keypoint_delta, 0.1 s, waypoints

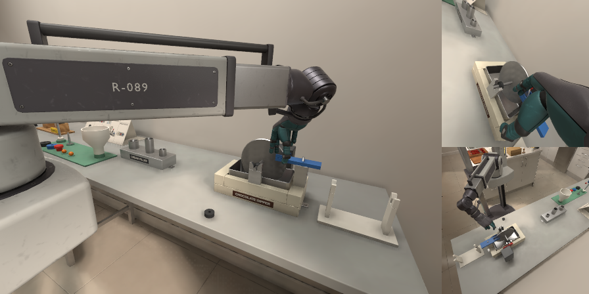R 181 214 592, -1 100 0, -9 0 100, 72, tips 15 4 122, 24 91 123, 7 91 123, -9 31 78, -18 32 70. Base. Camera 416, 1 31 95, 100 -3 0

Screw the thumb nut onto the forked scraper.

R416541482526500510475500488t500500500i500499500m500500500r500500499l501500500 B500499500
